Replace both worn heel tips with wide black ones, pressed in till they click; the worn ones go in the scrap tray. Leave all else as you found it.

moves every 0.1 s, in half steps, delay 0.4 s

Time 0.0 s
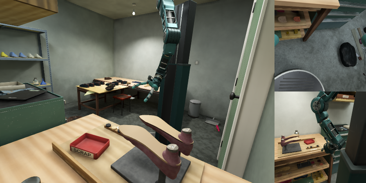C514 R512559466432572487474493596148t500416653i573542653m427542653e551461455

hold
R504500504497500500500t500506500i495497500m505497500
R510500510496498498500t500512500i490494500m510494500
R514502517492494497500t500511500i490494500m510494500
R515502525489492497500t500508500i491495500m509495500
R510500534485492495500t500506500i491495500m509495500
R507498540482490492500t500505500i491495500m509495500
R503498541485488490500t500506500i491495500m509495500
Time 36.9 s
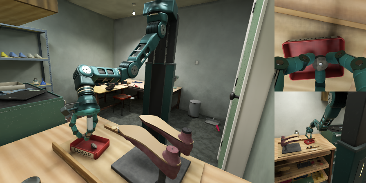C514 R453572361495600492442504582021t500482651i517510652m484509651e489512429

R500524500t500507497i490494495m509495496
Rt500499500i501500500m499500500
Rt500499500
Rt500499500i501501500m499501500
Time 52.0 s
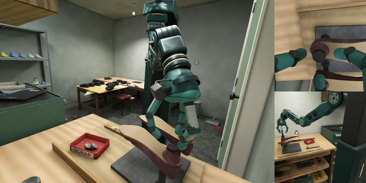C514 R524539320499600492467508594055t500465652i531518652m469518653e524501405

R501476521489500500500
hold
R500498500
hold
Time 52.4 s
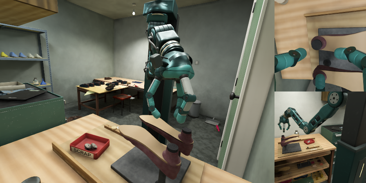C514 R525529328499596472467526591055t500464652i531518652m469518653e524513416

hold
hold
hold
hold
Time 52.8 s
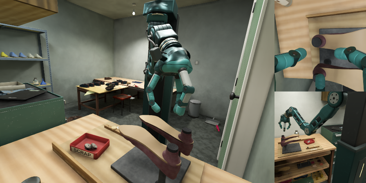C514 R525528328499596471467527590055t500464652i531518652m469518653e524514417

hold
hold
hold
hold
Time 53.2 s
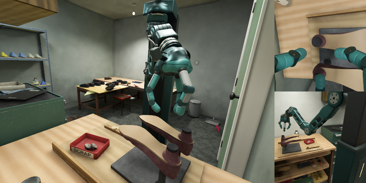C514 R525528329499596471467527590055t500464652i531518652m469518653e524513417

hold
hold
hold
hold
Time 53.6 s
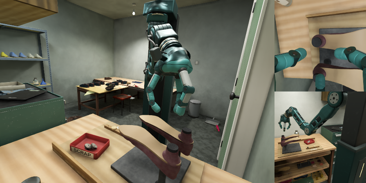C514 R525528329499596471467527590055t500464652i531518652m469518653e524513417

done
